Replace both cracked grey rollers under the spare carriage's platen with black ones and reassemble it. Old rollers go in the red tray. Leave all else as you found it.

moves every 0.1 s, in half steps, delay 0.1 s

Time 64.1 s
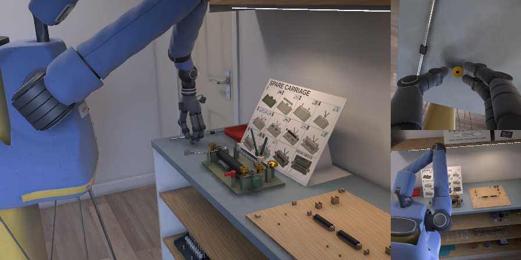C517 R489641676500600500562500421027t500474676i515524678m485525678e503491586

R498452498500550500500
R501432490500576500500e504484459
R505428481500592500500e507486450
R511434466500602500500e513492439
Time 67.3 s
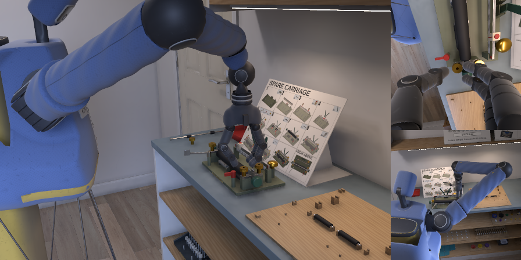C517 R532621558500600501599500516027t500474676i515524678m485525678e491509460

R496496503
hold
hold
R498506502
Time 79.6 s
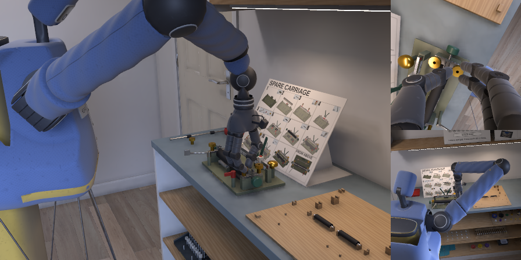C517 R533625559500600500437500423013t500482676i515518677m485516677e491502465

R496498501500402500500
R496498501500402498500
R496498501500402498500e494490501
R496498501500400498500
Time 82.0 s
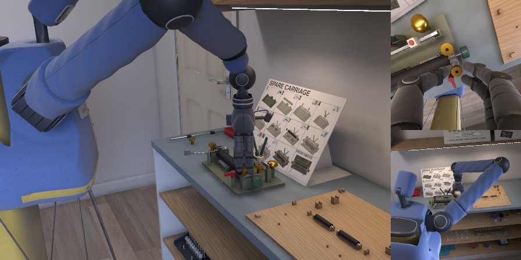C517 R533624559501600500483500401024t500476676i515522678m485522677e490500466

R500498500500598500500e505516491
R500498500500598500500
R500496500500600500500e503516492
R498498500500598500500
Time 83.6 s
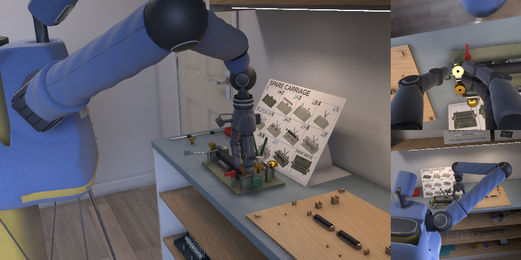C517 R533624557500600500497500600024t500476676i515522678m485522677e492510460

R494498503500600500500e503512493
R494500503500598500500
R496498503500600500500e503514493
R496502503500598500500t500505500i500496500m500496500
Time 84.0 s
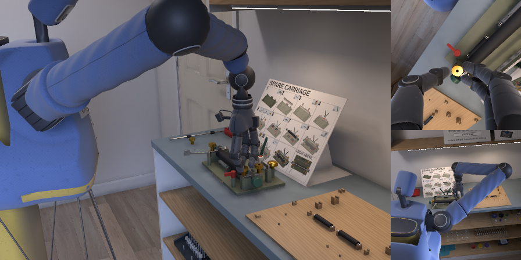C517 R532624558500600500563500577024t500476676i515522678m485522677e493512460

R497502505500598500500e503514493
R497502505502596500500t500505500
R497498505502566500500t500501500i500501500m500500501
R496498503500528500500t500503499i500499500m500499500
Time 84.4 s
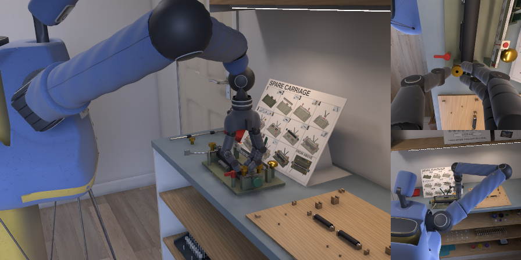C517 R532625558500600500597500526017t500479677i515519678m485519677e494514460

Rt500505498i500497499m500498499
R498498502t500507497i500495498m500496498
R498498500500498500500
R498496500500468500500t500507498i500495499m500496499e495496497
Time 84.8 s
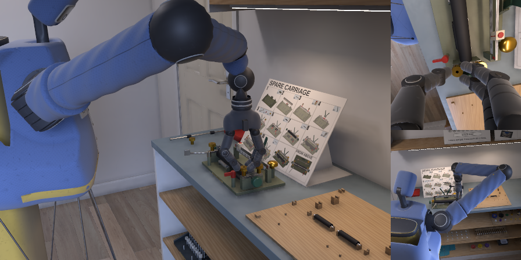C517 R532625558500600500599500514015t500481676i515518677m485518677e494515459

R500496500500430500500t500507498
R500496500500408500500e496492499
R500496500500400498500
R500496500500400498500i500494498e493492497
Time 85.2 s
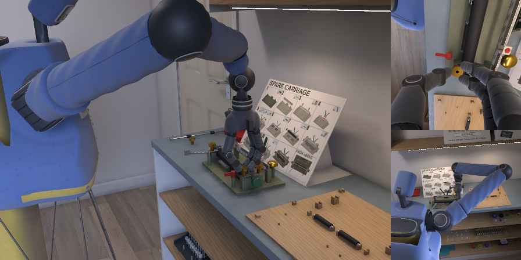C517 R532625558500600500580500559014t500481676i515519678m485517677e494513460

R500498500500402500500
R500498502498402500500e498494502
R500498502498400498500
R500496502500400498500e496492501
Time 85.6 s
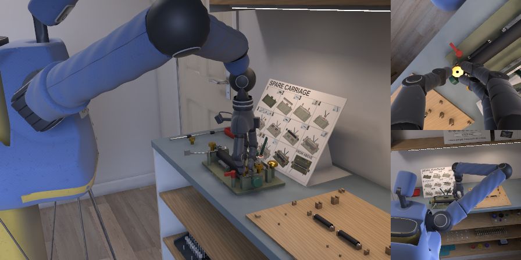C517 R533625557500600500531500595014t500482676i515519678m485517677e493512460

R500496502500400500500
R500498502500400500500e498492502
R498498502500402498500
R498496502500402498500e496492503
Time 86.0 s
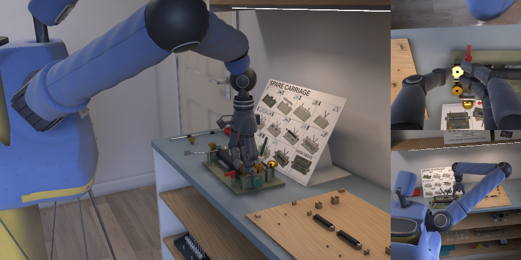C517 R533625558500600500452500588014t500482676i515519678m485517677e492509461

R498498502498402498500
R499498504498402500500e499488504
R499498504500400500500
R498496502500400500500
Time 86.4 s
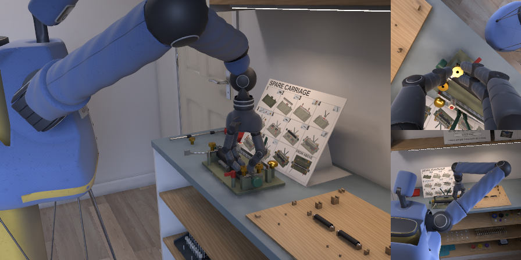C517 R534625558500600500407500536014t500482676i515519678m485517677e492506463

R496498503500400498500e496492501
R496498503500400498500
R496496503500400498500e495486505
R496498503498402500500
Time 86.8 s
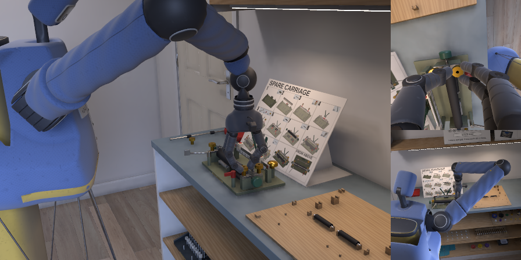C517 R534625559500600500404500474013t500482676i515518678m485517677e492505463

R496498503498400498500
R496498503500402498500e496494501
R496496501500402500500
R496496501500400500500e496490503
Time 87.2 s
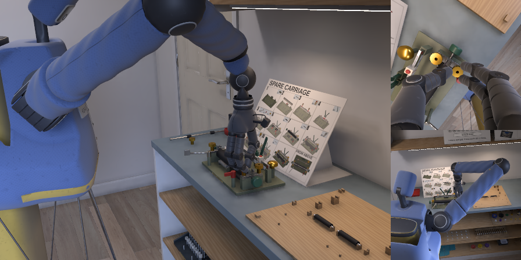C517 R533625559500600500444500417013t500482676i515518678m485517677e491502465

R496498501500400500500
R496498501500400498500e494490503
R496498501500402498500
R496496501500402498500e494490503
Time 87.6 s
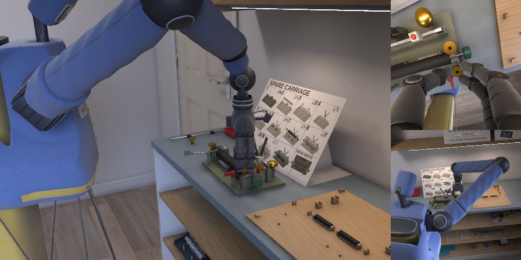C517 R533625559500600500521500402013t500481676i515518677m485517677e490499466

R498498500500400500500t500506498m500498500
R498498500500400500500t500503499i500498499m500499500e495488505
R498498500500402498500t500499500i500501500m500501500
R496496501500414498500t500498500i500502500m500502500
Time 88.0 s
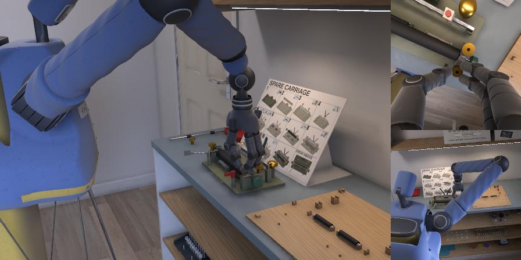C517 R532625559500600500579500439014t500481677i515518677m485517677e489496467

R498498500500452500500t500497500i500503500m500504500
R498498502500484500500t500497500i500503500
Ri500502500
Rt500498500
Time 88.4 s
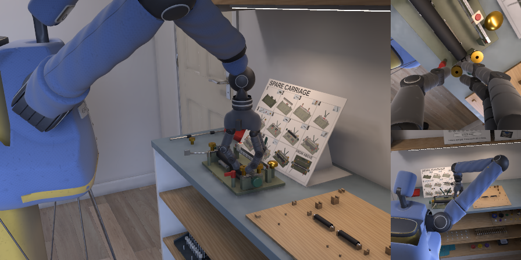C517 R532625558500600500594500467021t500477677i515521678m485520677e489495468

Rm500501500
R498496500500504500500i500501500m500502500
R498496502500532500500m500502501e502504498
R499494504500570500500
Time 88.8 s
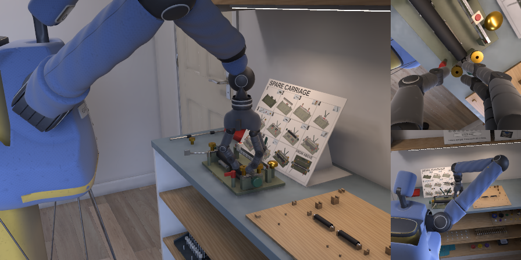C517 R532625558500600500593500464024t500476677i515522678m485522677e488495467

R499494504500594500500e505512495
R500494502500598500500
R500494502500598500500
R498496502500600500500e505516493
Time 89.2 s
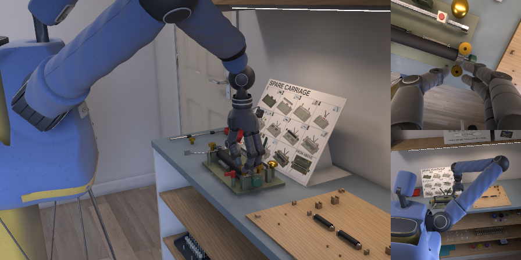C517 R533624559500600500544500410024t500476677i515523678m485523678e489498466

R500496502500598500500
R501496504500600500500
R500498502500600500500e507518495
R500498500500600500500
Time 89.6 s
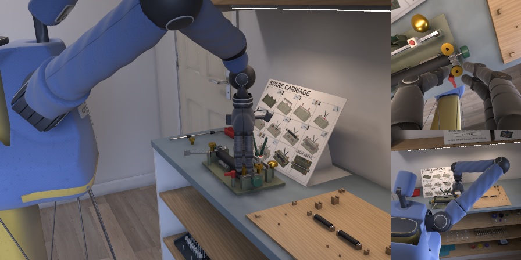C517 R533624559500600500474500403024t500476677i515523678m485523678e491500465

R500496500500598500500e503514492
R500498500500598500500
R500498500500598500500e505518491
R500498500500598500500e503514492
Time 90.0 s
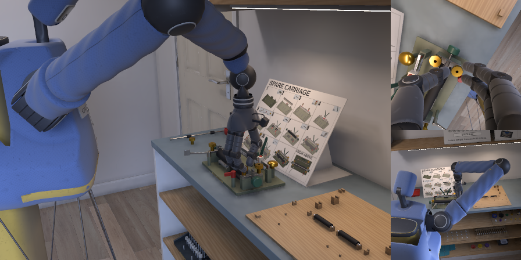C517 R534624559500600500417500444024t500476677i515523678m485523678e491503464

R498498500500598500500
R498498500500598500500e503516490
R498498498500598500500
R498496498500598500500e501514490
